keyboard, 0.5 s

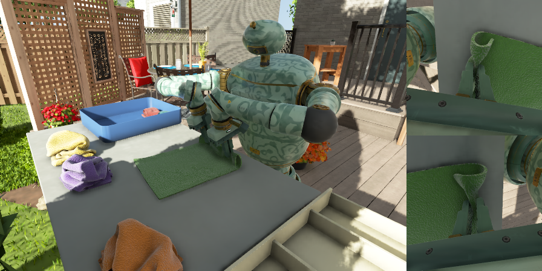R 25 388 880, 31 95 7, 70 -28 66, 10. L 96 388 756, 23 95 20, -80 30 -52, 6. Base. Camera 1232, 0 39 92, 100 -1 0

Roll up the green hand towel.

R> a17 f12 s11 i6 q1 l9 z10 L> a18 f12 s12 i6 l8 z9
